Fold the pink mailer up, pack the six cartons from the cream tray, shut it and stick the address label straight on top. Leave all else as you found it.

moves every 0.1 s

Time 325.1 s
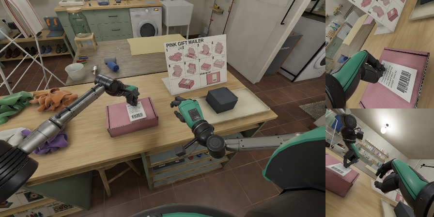C547 R513602346469564570474423559015t515532624i524562625m506562625r490540566l479539559e612556285 L462622373500600501464501407000t514458621i524453625m504452624r490458560l478460555e420569274 E481546

hold
hold
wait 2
R500502502
hold
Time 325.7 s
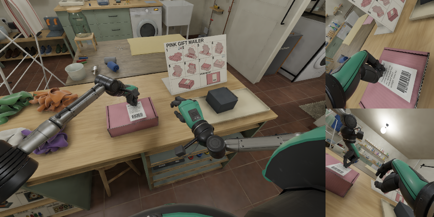C547 R513602346469564570474423559015t515532624i524562625m506562625r490540566l479539559e612556285 L462622373500600501464501407000t514458621i524453625m504452624r490458560l478460555e420569274 E481546

Lt499501500
hold
hold
L498506500499501500500
L498505500499502500500
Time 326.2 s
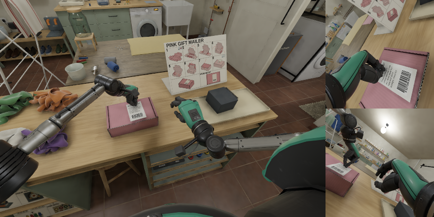C547 R513602346469564570474423559015t515532624i524562625m506562625r490540566l479539559e612556285 L462622373500600501463501407000t514458621i524453625m504452624r490458560l478460555e420569274 E481546

L498505500499502500500
L498504500499502500500
L498504500499502500500
L498503500500502501500
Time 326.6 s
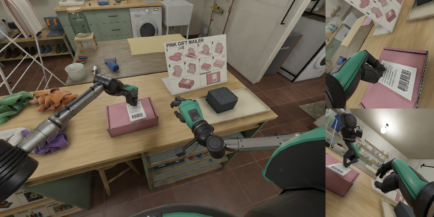C547 R513602346469564570474423559015t515532624i524562625m506562625r490540566l479539559e612556285 L462622373500600500460500408000t514458621i525453625m504452624r490458560l478460555e420569274 E481546

L498503500500502501500
hold
hold
L499503500499501500500i501497501
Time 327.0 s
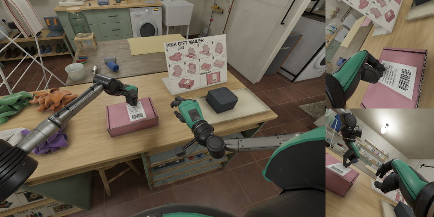C547 R513602346469564570474423559015t515532624i524562625m506562625r490540566l479539559e612556285 L462622373500600500459500409000t514458621i525452625m504451625r490458560l478460555e420569274 E481546

L499503500500503500500
L499504500500504500500
L499504500500505500500
L498504500499505500500
